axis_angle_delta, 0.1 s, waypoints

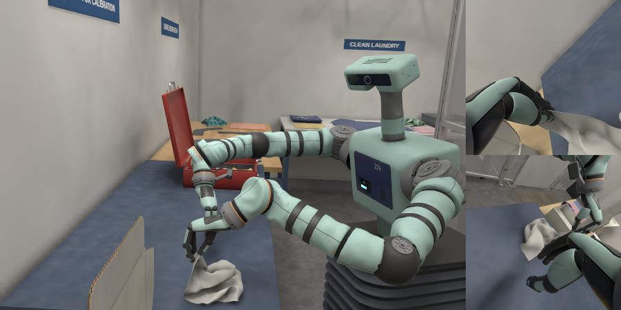R 607 20 82, 0 0 -100, 10 99 0, 32, tips 12 17 104, 18 62 105, 3 62 106. L 677 192 96, 26 -5 -96, -95 18 -26, 0, tips 10 -34 105, 19 -38 104, 5 -41 106. Base. Camera 824 1037 528, -25 -94 -23, -97 25 4

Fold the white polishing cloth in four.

right position: 0.3 1.0 -0.5; gripper: 3.1; thumb: 0.0 0.1 0.0; index: 0.0 -0.1 0.0; middle: 0.0 -0.1 0.0
left position: 0.0 0.0 0.0; rotation: -0.60 -0.07 0.80 0.6; gripper: 0.1; thumb: 0.4 -1.9 -0.8; index: -0.2 0.9 -0.5; middle: -0.1 0.9 -0.4
base: 0.0 0.0 0.0
